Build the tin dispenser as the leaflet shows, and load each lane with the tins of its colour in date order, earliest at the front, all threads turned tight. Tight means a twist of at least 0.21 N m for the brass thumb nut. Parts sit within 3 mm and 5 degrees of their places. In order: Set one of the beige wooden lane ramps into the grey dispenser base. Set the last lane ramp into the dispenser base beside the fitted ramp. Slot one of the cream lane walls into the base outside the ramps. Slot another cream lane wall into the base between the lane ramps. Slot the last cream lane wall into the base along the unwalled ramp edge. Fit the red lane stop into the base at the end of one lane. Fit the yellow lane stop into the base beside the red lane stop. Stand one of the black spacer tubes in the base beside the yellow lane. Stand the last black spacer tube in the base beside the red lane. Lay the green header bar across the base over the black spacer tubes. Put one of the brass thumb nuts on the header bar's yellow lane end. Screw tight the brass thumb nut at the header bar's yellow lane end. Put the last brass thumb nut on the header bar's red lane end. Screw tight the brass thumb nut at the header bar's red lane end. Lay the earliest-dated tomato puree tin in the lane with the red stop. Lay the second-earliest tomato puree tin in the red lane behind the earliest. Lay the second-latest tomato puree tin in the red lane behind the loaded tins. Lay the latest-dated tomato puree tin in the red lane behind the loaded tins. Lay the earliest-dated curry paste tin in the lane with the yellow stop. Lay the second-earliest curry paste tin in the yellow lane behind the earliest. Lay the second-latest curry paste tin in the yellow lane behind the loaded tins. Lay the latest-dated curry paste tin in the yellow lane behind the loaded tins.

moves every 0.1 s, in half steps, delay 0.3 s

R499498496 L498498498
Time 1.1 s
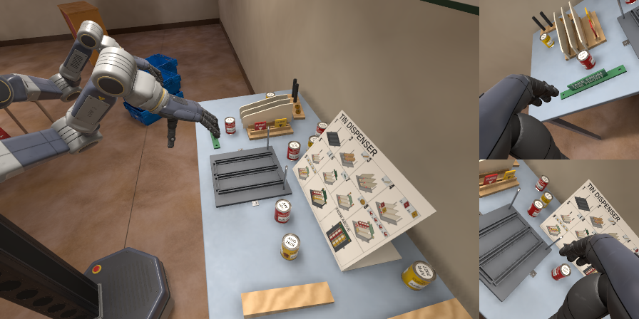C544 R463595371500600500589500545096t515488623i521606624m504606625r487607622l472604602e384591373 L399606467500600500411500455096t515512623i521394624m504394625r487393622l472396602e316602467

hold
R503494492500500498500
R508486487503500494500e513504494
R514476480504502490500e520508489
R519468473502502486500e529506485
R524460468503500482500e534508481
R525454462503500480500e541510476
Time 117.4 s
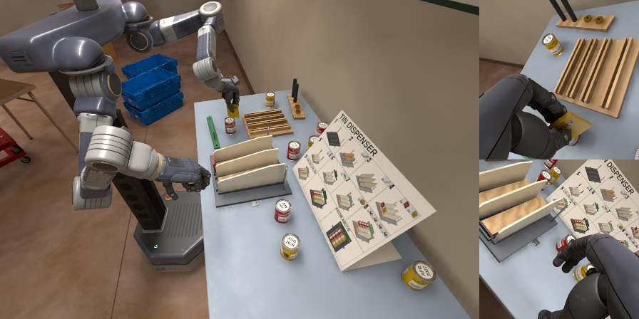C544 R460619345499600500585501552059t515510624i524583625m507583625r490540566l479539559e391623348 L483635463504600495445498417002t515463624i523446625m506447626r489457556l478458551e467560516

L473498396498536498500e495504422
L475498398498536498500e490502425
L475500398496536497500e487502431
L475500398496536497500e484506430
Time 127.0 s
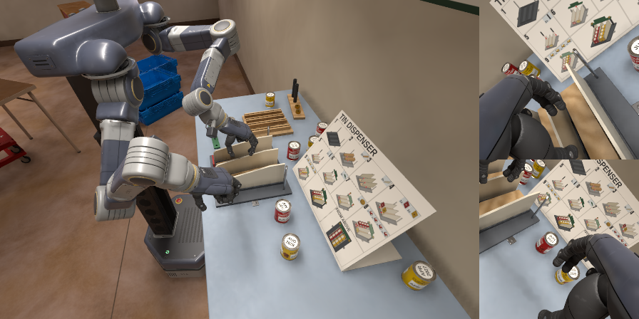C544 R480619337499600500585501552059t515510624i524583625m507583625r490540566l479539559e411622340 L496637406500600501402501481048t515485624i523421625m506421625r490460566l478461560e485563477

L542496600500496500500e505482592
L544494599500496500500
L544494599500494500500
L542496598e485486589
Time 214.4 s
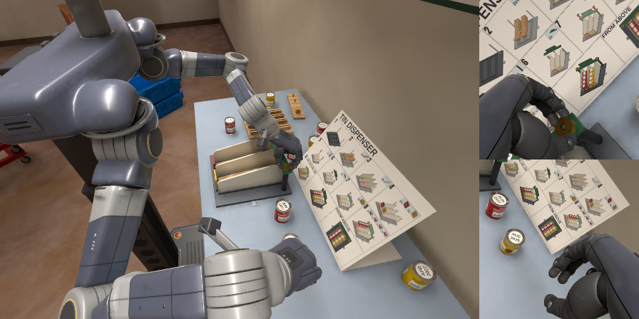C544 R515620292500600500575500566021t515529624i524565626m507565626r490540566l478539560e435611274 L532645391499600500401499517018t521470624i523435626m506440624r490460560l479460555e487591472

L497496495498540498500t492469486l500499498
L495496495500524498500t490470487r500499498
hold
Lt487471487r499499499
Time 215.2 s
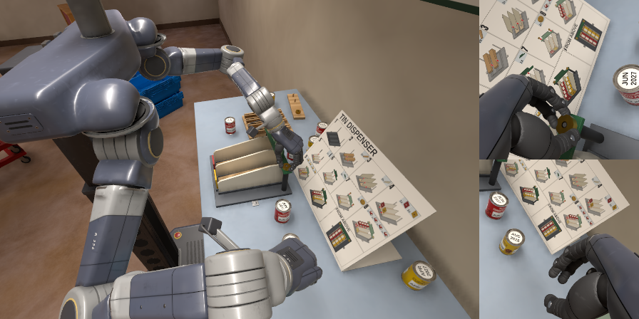C544 R515620292500600500575500566021t515529624i524565626m507565626r490540566l478539560e435611274 L532645391500600501415500552015t525468624i525436625m505442624r490459556l478459551e484588479

L498498500
Lt484471486
L498500502500500500500
hold
hold
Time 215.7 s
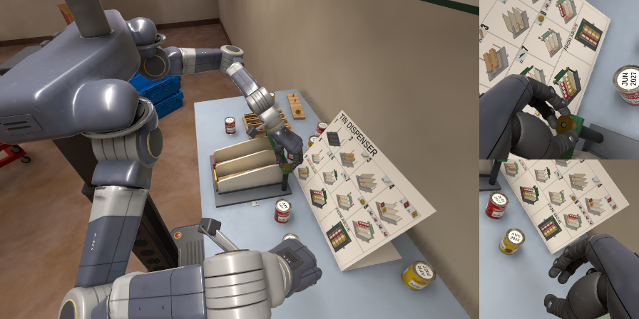C544 R515620292500600500575500566021t515529624i524565626m507565626r490540566l478539560e435611274 L532645391500600501414500551015t523469624i525436625m504442624r490457556l478459551e484588479

hold
Lt493478492i497514496m501506498
Lt496494498i499504499m500502499
Lt500501500i500499500m500499500
Lt499502500i500498500m500497500
Lt499503500i500497500m500496500
Lt498504500i500496500m500494501r500500501
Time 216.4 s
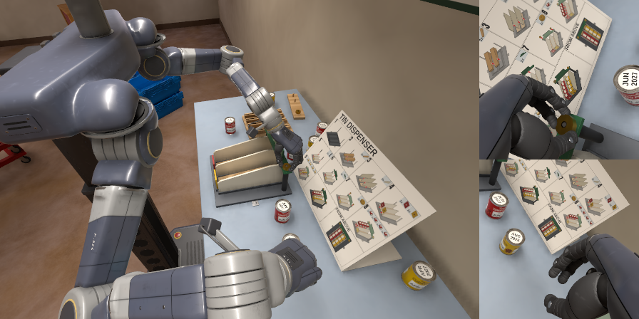C544 R515620292500600500575500566021t515529624i524565626m507565626r490540566l478539560e435611274 L532645391500600501414500551017t522470624i526434626m504441624r490457556l478459551e484588479

Lt495505500i499496499m501492501r500501502l500501504
L498498502t494503500i498496499m501491501r500502506l500501503
Li498499500m502495501r500501504l501502506
Li499501500r501503504l501501504
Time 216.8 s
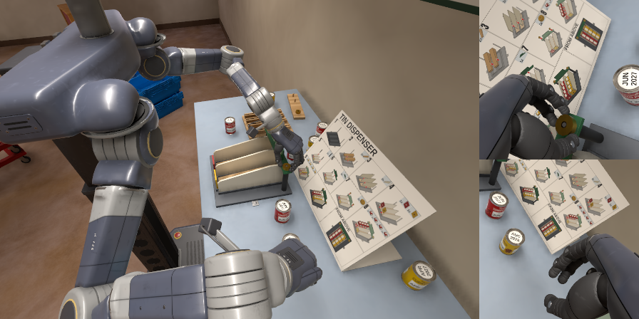C544 R515620292500600500575500566021t515529624i524565626m507565626r490540566l478539560e435611274 L532645391500600501414500551027t521475624i525430626m504435624r490458557l478459552e484588479

Lr501502503l500500503
Lt499500500r500501503l500500502
Li500501500r500500502
L496494501t499506500i500494500m500494500r500499503
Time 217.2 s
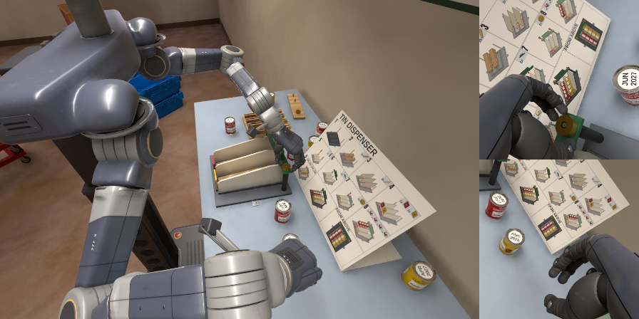C544 R515620292500600500575500566021t515529624i524565626m507565626r490540566l478539560e435611274 L532645391500600501414500551031t516476624i524430625m506430625r490461562l478461558e484588479

L496470497498502500500t500513500i500487500m500487500r500500502l501500501
L498444500498500500500r500499501
L502426514500488500500e505460509
L508422538500476502500e500454514
L517448568500470502500e485470530
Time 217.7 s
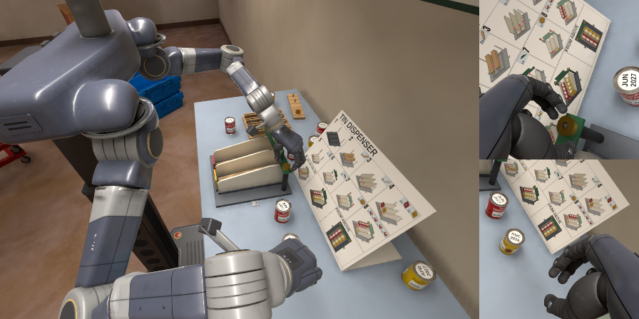C544 R515620292500600500575500566021t515529624i524565626m507565626r490540566l478539560e435611274 L532640391500600500415500552047t515484624i524422625m506422625r490460566l479461559e484585480

L525480593500468500500e468490547
L527504604500470500500e459504552
L529518604500474500500e458510546
L527524602500474500500e458510542
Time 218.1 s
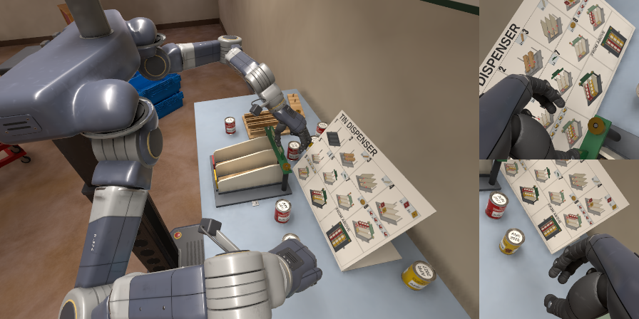C544 R515620292500600500575500566021t515529624i524565626m507565626r490540566l478539560e435611274 L535627401499600500406499535057t515489624i524417625m506417625r490460566l479461559e481579487

L527522602500474500500
L528522600500476500500
L528522600500476500500e465514525
L527524602500474500500e468508523
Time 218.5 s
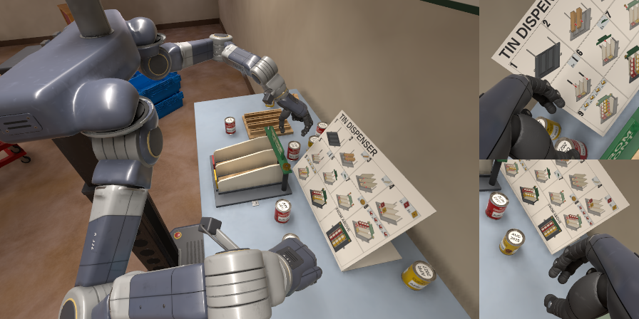C544 R515620292500600500575500566021t515529624i524565626m507565626r490540566l478539560e435611274 L542631425499600500401499515057t515489624i524417625m506417625r490460566l479461559e471581496

L527522602500474498500e473506518
L527522602502476498500e475512514
L527524602502476500500e482510509
L527524602500474500500e487510506
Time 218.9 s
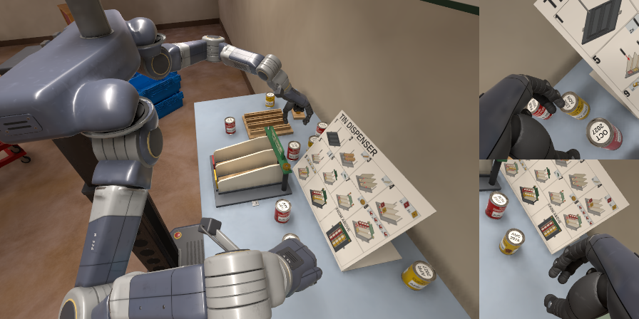C544 R515620292500600500575500566021t515529624i524565626m507565626r490540566l478539560e435611274 L548637447499600499400499495057t515489624i524417625m506417625r490460566l479461559e463584501

L528522600500474500500e491510503
L526522600500474500500e498506500
L526522600500474498500e500506498
L528522600500476498500e507510493
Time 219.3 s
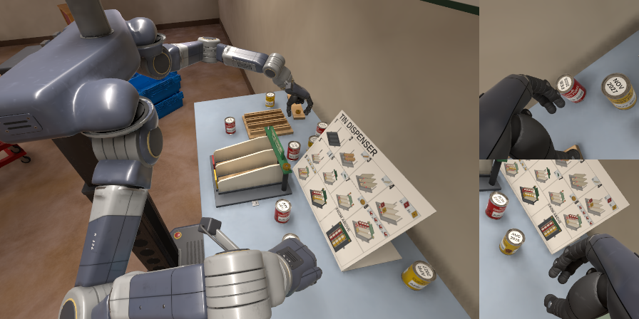C544 R515620292500600500575500566021t515529624i524565626m507565626r490540566l478539560e435611274 L555642470499600499403499476057t515489624i524417625m506417625r490460566l479461559e460586503

L528522600500476500500e516508489
L528524600502474500500e525506482
L528528596502474498500e530508477
L523540589500474498500e536514470
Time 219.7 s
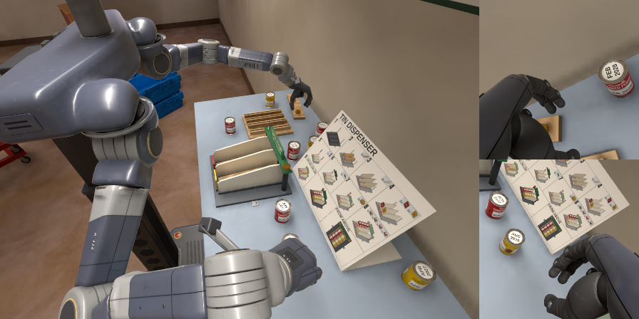C544 R515620292500600500575500566021t515529624i524565626m507565626r490540566l478539560e435611274 L561647493499600499409499458057t515489624i524417625m506417625r490460566l479461559e461588502

L518548572500476498500
L510550538502484498500
L502542511502492500500
L498524498
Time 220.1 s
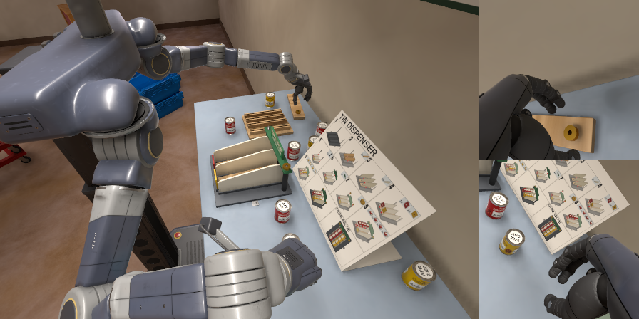C544 R515620292500600500575500566021t515529624i524565626m507565626r490540566l478539560e435611274 L567656513499600498420498440057t515489624i524417625m506417625r490460566l479461559e469590495

hold
hold
hold
hold
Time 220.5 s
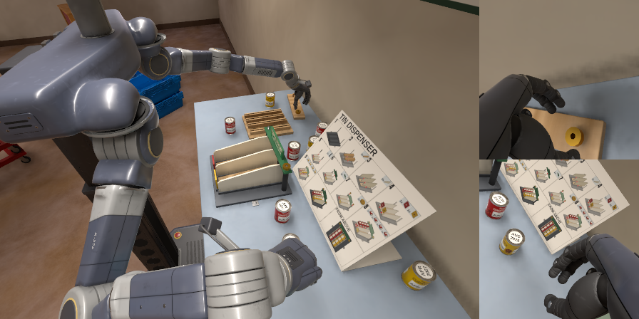C544 R515620292500600500575500566021t515529624i524565626m507565626r490540566l478539560e435611274 L568663517499600499423499436057t515489624i524417625m506417625r490460566l479461559e471593492

L498498500
L498498498
L500498498
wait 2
L496500501t500498500i500501500m500501500
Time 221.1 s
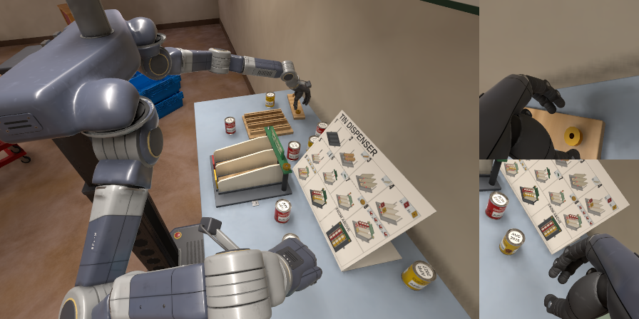C544 R515620292500600500575500566021t515529624i524565626m507565626r490540566l478539560e435611274 L568663516499600499423499436057t515489624i524417625m506417625r490460566l479461559e471593492

L489504506500496498500t500494500i500505500m500505500
L482510509500494498500
L486522508t500495500i500505500m500505500
L493534503t500496500i500505500m500505500
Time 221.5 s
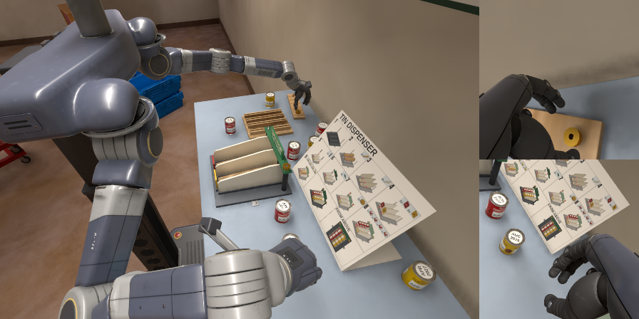C544 R515620292500600500575500566021t515529624i524565626m507565626r490540566l478539560e435611274 L567663517500600499424499435054t515487624i524419625m506419625r490460566l479461559e470593493

L498536500t500496500i500505500m500505500
L498528500i500504500m500505500
L498514500t499497500i500504500m500505500
Lt499497500i500504500m500505500
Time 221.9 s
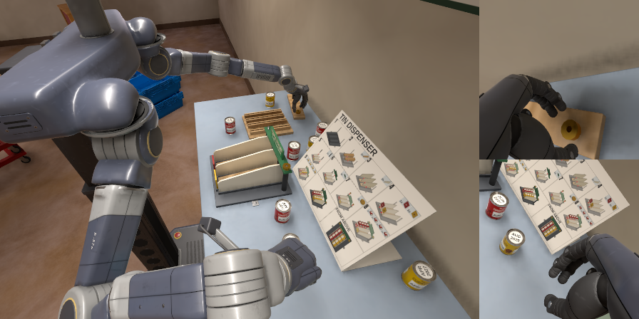C544 R515620292500600500575500566021t515529624i524565626m507565626r490540566l478539560e435611274 L566670518500600499425499434041t516482624i524425625m506425625r490460566l479461559e470597491

Lt500497500i500504500m500505500
Lt500497500i500504500m500505500
Lt500496500i500504500m500505500
Li500504500m500505500
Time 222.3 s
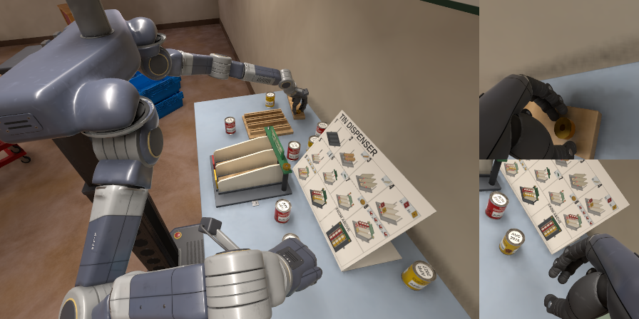C544 R515620292500600500575500566021t515529624i524565626m507565626r490540566l478539560e435611274 L566672518500600499425500434033t515478624i524430625m506431625r490460566l479461559e471598490

Lt500496500i500504500m500505500
Lt500496500i500504500m500505500
Lt500496500i500504500m500505500
Lt500501500i500504500m500500499
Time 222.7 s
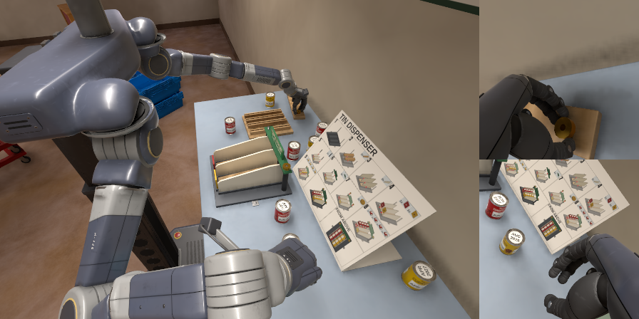C544 R515620292500600500575500566021t515529624i524565626m507565626r490540566l478539560e435611274 L566672518500600499425500434024t515475624i524435625m506437625r490460566l479461559e471598490

Lt500495499i500501500m500502499
Lt501490498i499502499m500504498r500500498l500500498
L498496500t501487497i499503499m500505498r500500497
L496476497t501491498i499503499l501500497
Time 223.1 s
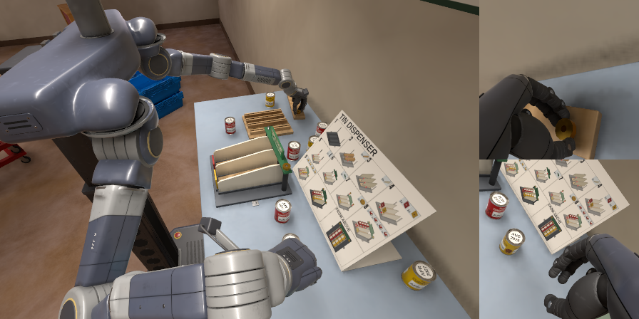C544 R515620292500600500575500566021t515529624i524565626m507565626r490540566l478539560e435611274 L566672518500600499425500434022t515475624i524438626m506439625r490460566l479461559e471598490

L491454490t501491498i499505499m500506498r500500497e485476526
L472450463500502498500t501491498r500500497l501500498e464474545
L453456433500506500500t501490498l500500498
L442460421500506500500t501489498m499506498r500500497l500500498
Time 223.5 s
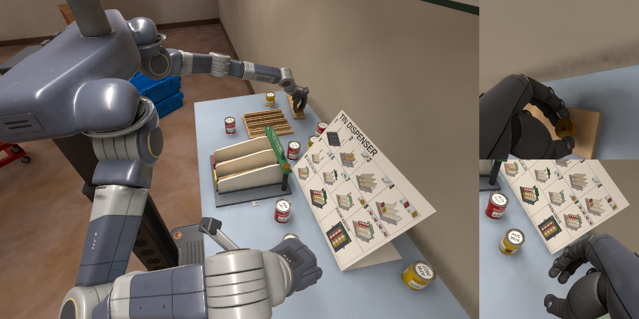C544 R516620292500600500575500566021t515529624i524565626m507565626r490540566l478539560e435611274 L566667517500600500425500434020t515473624i523436625m507439625r491460563l479460557e469595493

L441462417500506500500t501488497i500506498m499507497l500500498
L442464413500506502500t501487497r499500497l500500498e466490523
L442462413500506502500i499507498r499499498l500499498e475486518
L442462413500506502500i499506498l500499498e482488513
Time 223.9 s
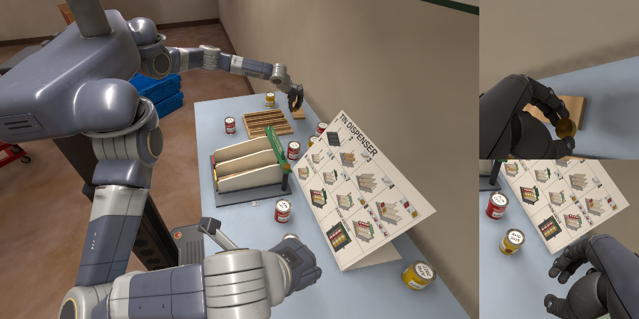C544 R515620292500600500575500566021t515529624i524565626m507565626r490540566l478539560e435611274 L554658500501600500422501437020t515473624i523437626m506439626r491460559l479460554e457592502

L442462413498506502500m500506498r500499499e488492508
L442462413498508500500e493492505
L442462413500508500500r500499499l500499499e502490502
L441464415500506502500
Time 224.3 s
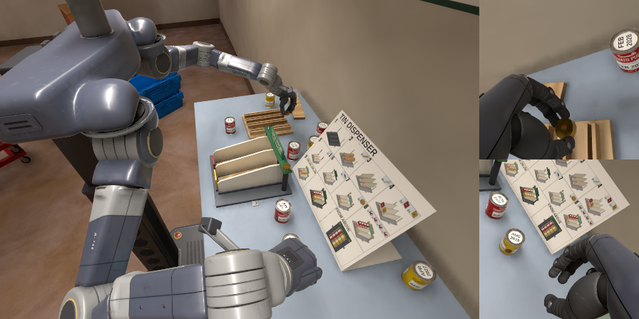C544 R515620292500600500575500566021t515529624i524565626m507565626r490540566l478539560e435611274 L542650481500600500419500441019t515473624i524437625m506440625r490459557l479459552e452590506

L444464413500506502500
L445464416500506502500r500498499
L447468420500506502500e533492485
L459484440
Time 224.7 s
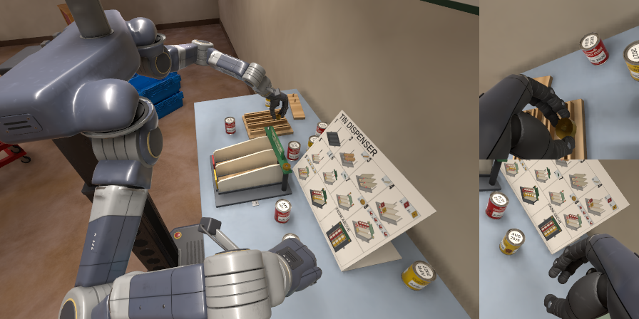C544 R515620292500600500575500566021t515529624i524565626m507565626r490540566l478539560e435611274 L529642462501600500417501445019t515473624i524437625m506440626r490458556l478458551e453589506

L477504466500504500500
L490508486
L494502497
hold
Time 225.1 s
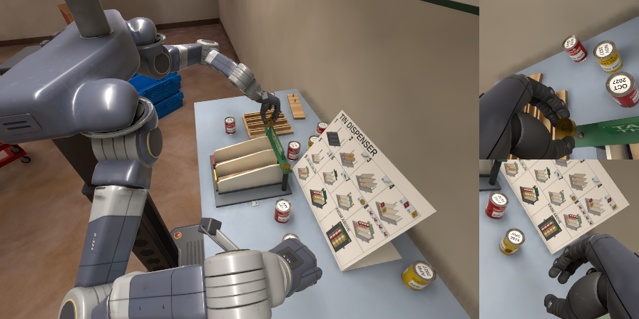C544 R515620292500600500575500566021t515529624i524565626m507565626r490540566l478539560e435611274 L521639448501600501415501448019t515473624i524437625m506440626r490457556l478458551e459589503

hold
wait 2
L500500502
L502502502
L499504504
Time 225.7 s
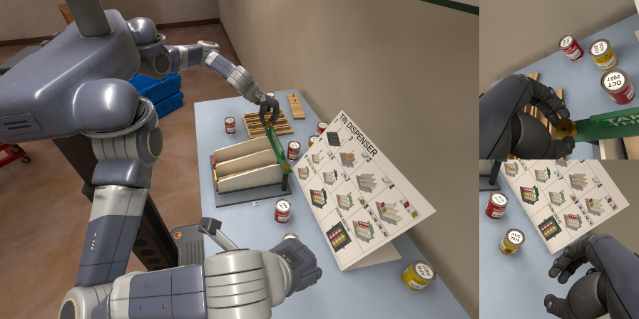C544 R515620292500600500575500566021t515529624i524565626m507565626r490540566l478539560e435611274 L521639448500600500414500448019t515473624i524437625m506440626r490457556l478458551e459589503

L497504504
L498506502500498500500
L498508500
L498508500
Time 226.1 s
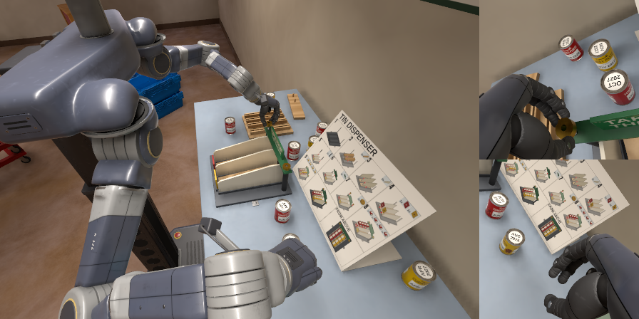C544 R515620292500600500575500566021t515529624i524565626m507565626r490540566l478539560e435611274 L521640448500600500414500448019t515473624i524437625m506440626r490457556l478458551e458589503

L498508502
L498510502
L498498502
hold
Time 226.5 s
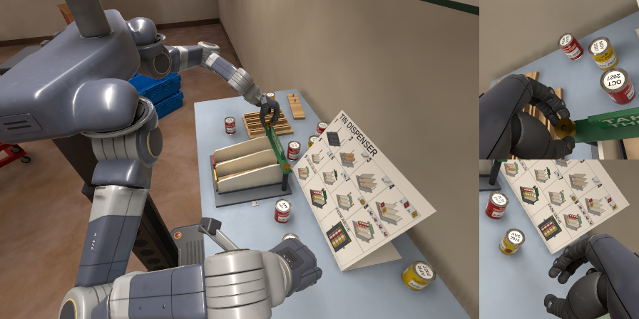C544 R515620292500600500575500566021t515529624i524565626m507565626r490540566l478539560e435611274 L521641448500600500415501448019t515473624i524437625m506440625r490457556l478458551e458590502

hold
L498500502
hold
Lt500487496m500505498
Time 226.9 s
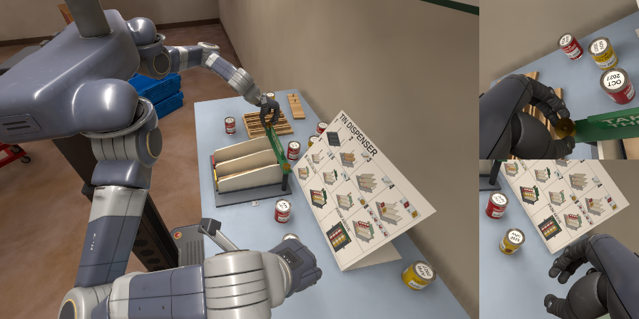C544 R515620292500600500575500566021t515529624i524565626m507565626r490540566l478539560e435611274 L521641448500600500415500448019t515473624i524437625m506440625r490457556l478458551e459591502

L498500502500502500500
L498500502500524500500
L498500502500556500500
L498500502500574500500e436464540
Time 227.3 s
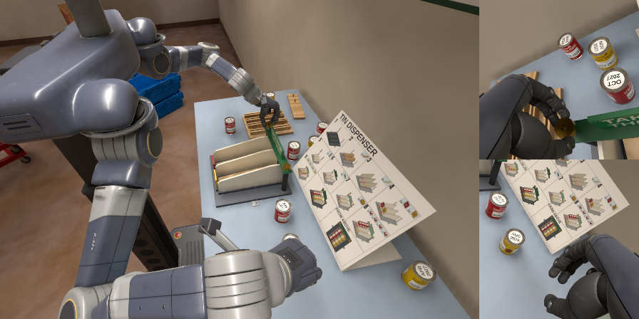C544 R515620292500600500575500566021t515529624i524565626m507565626r490540566l478539560e435611274 L521641448500600500415500448019t515472624i524437625m506440626r490457556l478458551e458591502

L495500503500578500500
L497500504500556500500
L500498500498524498500
hold
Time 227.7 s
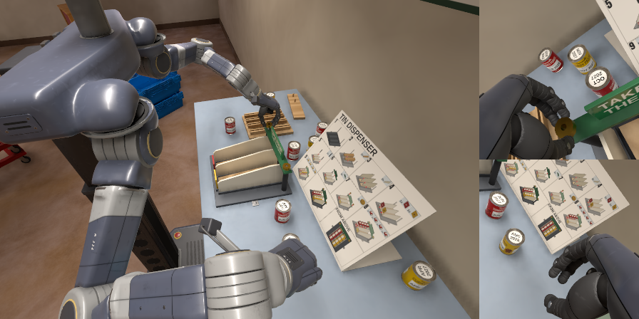C544 R515620292500600500575500566021t515529624i524565626m507565626r490540566l478539560e435611274 L521642448500600501401500488019t515472624i524437625m506440626r490457556l478458551e447584510

L498498500
hold
hold
L496498501
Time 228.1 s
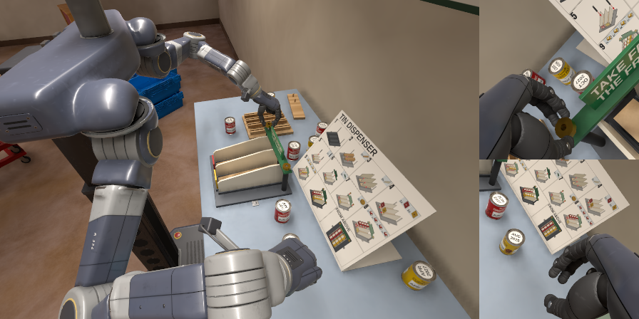C544 R515620292500600500575500566021t515529624i524565626m507565626r490540566l478539560e435611274 L521642448500600500400500506019t515472624i524437625m506439626r490457556l478458551e444583511

L496500501
hold
hold
L498494502500494500500
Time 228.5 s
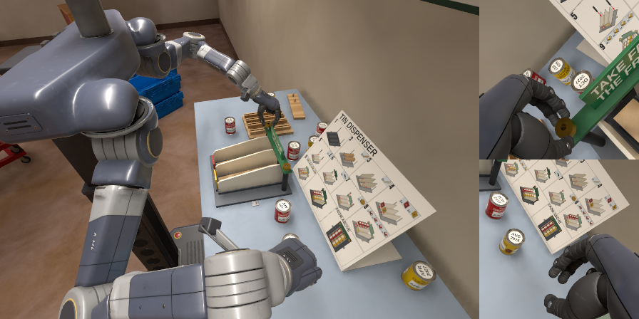C544 R515620292500600500575500566021t515529624i524565626m507565626r490540566l478539560e435611274 L521642448500600500400500506019t515472624i524437625m506439626r490457556l478458551e444583511

L498490502500486500500
L498490502500478500500e517500495
L496492499500472500500
L498494500502468500500t502488497i498507498m500506497
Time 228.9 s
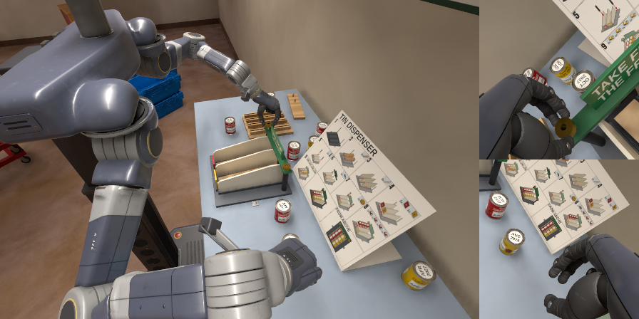C544 R515620292500600500575500566021t515529624i524565626m507565626r490540566l478539560e435611274 L521641449500600500400500501019t515472624i524437625m506439626r490457556l478458551e444583510

L498496502500468500500
L498496502500468500500
L496496499500466500500
L498496502502468500500e536504482
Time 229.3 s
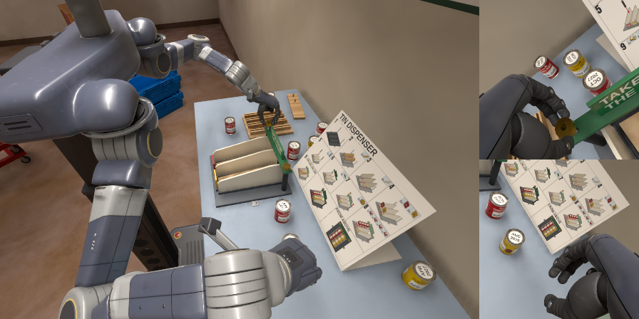C544 R515620292500600500575500566021t515529624i524565626m507565626r490540566l478539560e435611274 L521639449500600500403500478019t515472624i524437625m507440625r490457556l478458551e450585508

L498496502502472500500
L498496502500478500500
L498498502500484500500
hold
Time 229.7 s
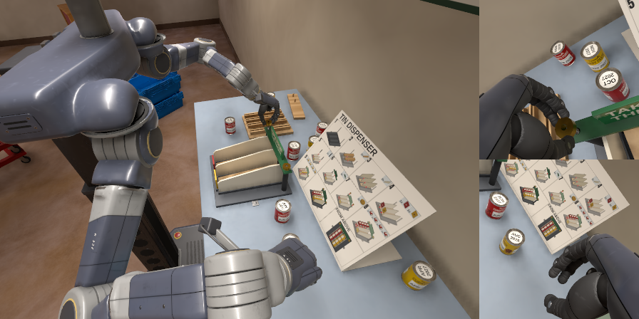C544 R515620292500600500575500566021t515529624i524565626m507565626r490540566l478539560e435611274 L521639449500600501411500455019t516472624i523437625m507440625r490457556l478458551e457587504

L498498500500498500500
hold
hold
L496500501
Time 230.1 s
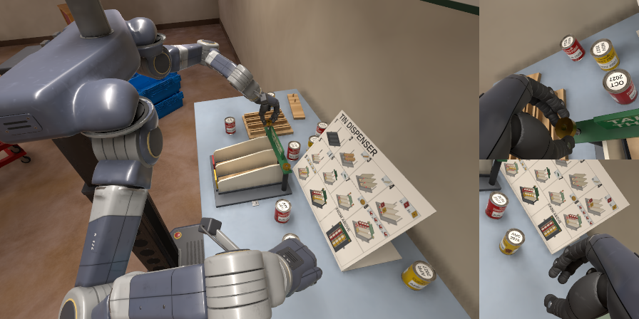C544 R515620292500600500575500566021t515529624i524565626m507565626r490540566l478539560e435611274 L521639449500600501414500448019t516472624i523437625m507440625r490457556l478458551e459588503

L496502501496500497500
L498504502494500497500
L498504502492500497500
L498504502492500497500
L496506501496500497500
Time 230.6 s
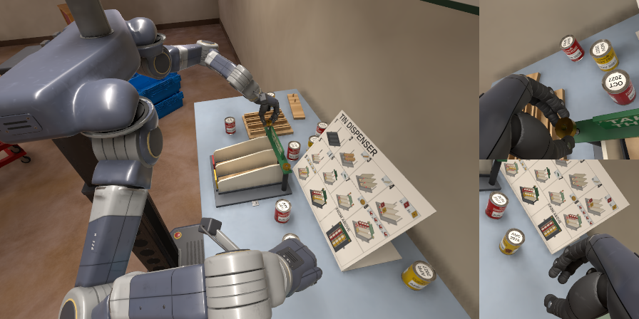C544 R515620292500600500575500566021t515529624i524565626m507565626r490540566l478539560e435611274 L521639449501600499414500448019t516472624i523437625m507440625r490457556l478458551e457589504

L498506500
L498506500
L498508500
L498508502
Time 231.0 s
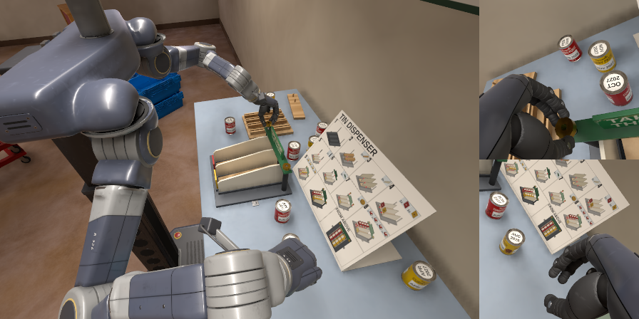C544 R515620292500600500575500566021t515529624i524565626m507565626r490540566l478539560e435611274 L521641448503600495414500448019t516472624i523437625m507440625r490457556l478458551e455591504

L498508502
L498510502e502498498
L498508500500506500500
L498502500500534498500
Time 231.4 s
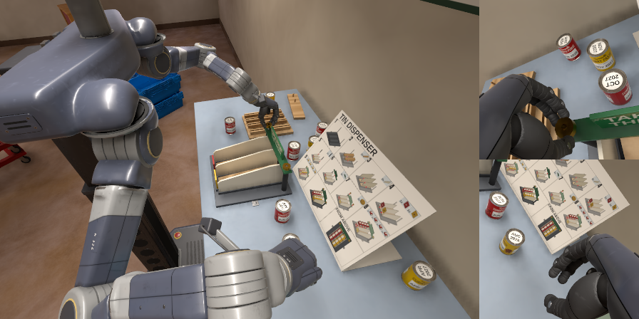C544 R515620292500600500575500566021t515529624i524565626m507565626r490540566l478539560e435611274 L521643448503600495414500448019t516472624i523437625m507440625r490457556l478458551e454592504

L496500499501562496500e446468531
L498500502500484500500
Lt500488497m499506498
hold
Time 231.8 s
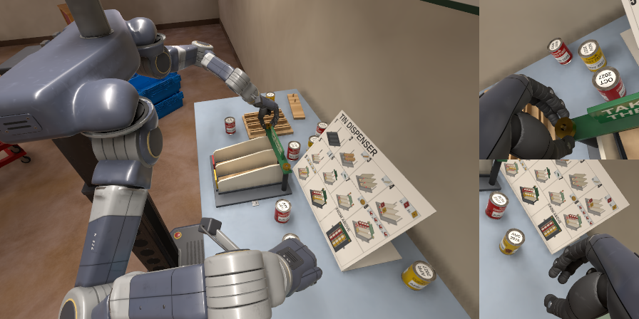C544 R515620292500600500575500566021t515529624i524565626m507565626r490540566l478539560e435611274 L521643449503600496404502471019t516472624i523437625m507440625r490457556l478458551e448588508

hold
hold
hold
L498500500t501492498i500505499m500503499
